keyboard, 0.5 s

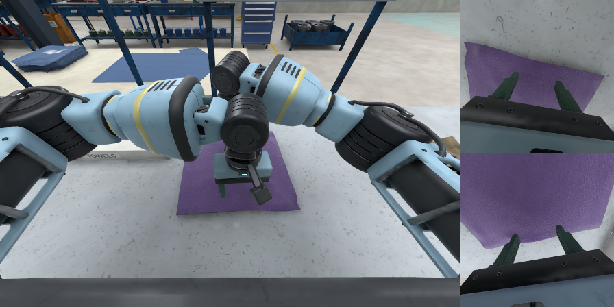R 2 353 392, 0 98 17, -100 1 -7, 74. L 24 360 177, 0 100 -6, -100 0 -6, 74. Base. Head 0 50. Camera 419, 0 77 64, 100 0 0

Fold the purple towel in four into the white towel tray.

R> d1 f29 w4 x4 L> f28 w3 x4
